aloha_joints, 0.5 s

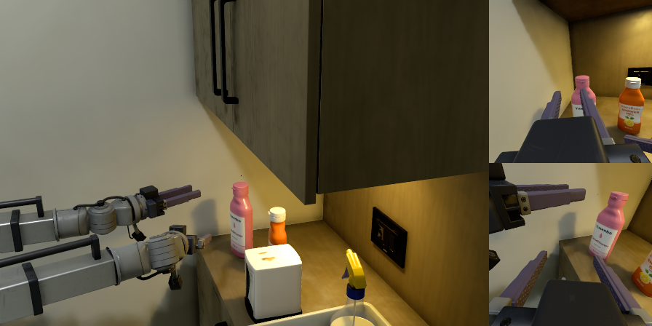R joints -14 95 123 65 -54 -75, 745 180 121, 40 85 -34, 91 -42 0, 80. L joints 1 39 55 -94 -17 94, 770 260 206, 95 32 2, 32 -95 0, 32. Torso joints 502. Camera 539 -1026 744, 26 90 -34, 96 -28 -2
[0.026, 0.039, 0.055, -1.644, -0.304, 1.641, 0.40, -0.239, 0.095, 0.123, 1.143, -0.944, -1.312, 1.00, 0.502]

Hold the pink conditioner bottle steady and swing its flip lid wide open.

[0.025, 0.041, 0.057, -1.645, -0.305, 1.642, 0.40, -0.238, 0.108, 0.135, 1.129, -0.948, -1.304, 1.00, 0.502]
